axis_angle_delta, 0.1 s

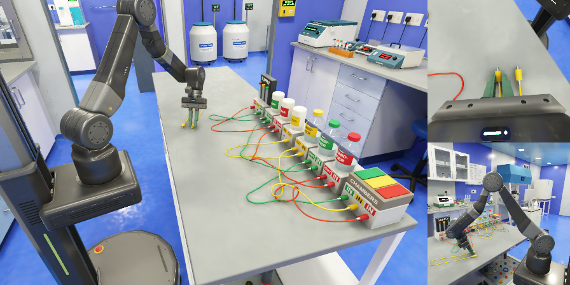R 479 146 16, -27 -38 -88, -81 59 0, 13. Base. Camera 125 -812 547, 37 77 -53, 90 -44 -2

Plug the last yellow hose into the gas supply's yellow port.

position: 0.0 0.0 1.1; gripper: 0.0
base: 0.0 0.0 0.0
